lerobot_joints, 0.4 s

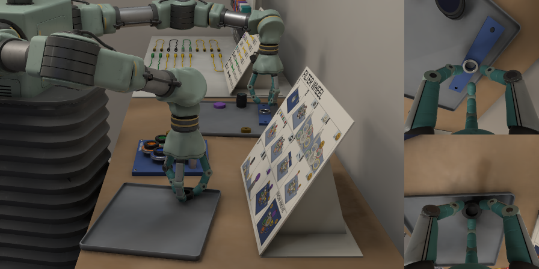R joints 101 40 -116 103 -110 82 -112, 497 -220 18, 0 0 -100, 85 -52 0, 33, tips 0 -24 146, 22 12 146, -21 13 145. L joints 94 40 -103 49 -112 100 44, 622 422 58, 0 0 -100, 40 92 0, 37, tips 0 27 147, 23 -13 146, -22 -13 146. Torso joints 335. Base. Camera 753 -1381 573, -17 93 -33, 98 19 1
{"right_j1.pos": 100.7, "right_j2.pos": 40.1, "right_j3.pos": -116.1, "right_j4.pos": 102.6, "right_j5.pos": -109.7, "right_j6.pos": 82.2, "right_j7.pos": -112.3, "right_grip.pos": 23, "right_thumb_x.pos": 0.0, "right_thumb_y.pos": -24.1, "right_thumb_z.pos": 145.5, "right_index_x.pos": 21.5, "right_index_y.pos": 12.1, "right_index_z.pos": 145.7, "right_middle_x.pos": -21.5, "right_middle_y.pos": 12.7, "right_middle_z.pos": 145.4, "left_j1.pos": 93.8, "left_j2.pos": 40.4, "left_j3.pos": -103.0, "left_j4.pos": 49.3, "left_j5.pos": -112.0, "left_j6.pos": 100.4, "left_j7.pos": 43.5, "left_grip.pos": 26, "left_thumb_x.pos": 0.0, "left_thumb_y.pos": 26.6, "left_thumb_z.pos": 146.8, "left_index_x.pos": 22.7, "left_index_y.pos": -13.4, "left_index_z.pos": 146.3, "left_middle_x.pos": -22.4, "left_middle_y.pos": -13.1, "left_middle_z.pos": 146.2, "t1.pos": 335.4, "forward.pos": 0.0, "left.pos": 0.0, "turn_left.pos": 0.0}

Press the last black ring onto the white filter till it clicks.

{"right_j1.pos": 103.2, "right_j2.pos": 37.1, "right_j3.pos": -114.7, "right_j4.pos": 101.2, "right_j5.pos": -107.4, "right_j6.pos": 85.0, "right_j7.pos": -113.5, "right_grip.pos": 13, "right_thumb_x.pos": 0.0, "right_thumb_y.pos": -12.5, "right_thumb_z.pos": 141.0, "right_index_x.pos": 6.3, "right_index_y.pos": 3.8, "right_index_z.pos": 138.3, "right_middle_x.pos": -7.5, "right_middle_y.pos": 3.7, "right_middle_z.pos": 139.4, "left_j1.pos": 93.7, "left_j2.pos": 40.4, "left_j3.pos": -103.0, "left_j4.pos": 49.2, "left_j5.pos": -111.9, "left_j6.pos": 100.4, "left_j7.pos": 43.4, "left_grip.pos": 26, "left_thumb_x.pos": 0.0, "left_thumb_y.pos": 26.8, "left_thumb_z.pos": 146.9, "left_index_x.pos": 22.3, "left_index_y.pos": -13.5, "left_index_z.pos": 146.4, "left_middle_x.pos": -22.1, "left_middle_y.pos": -13.2, "left_middle_z.pos": 146.1, "t1.pos": 335.5, "forward.pos": 0.2, "left.pos": 0.0, "turn_left.pos": 0.0}
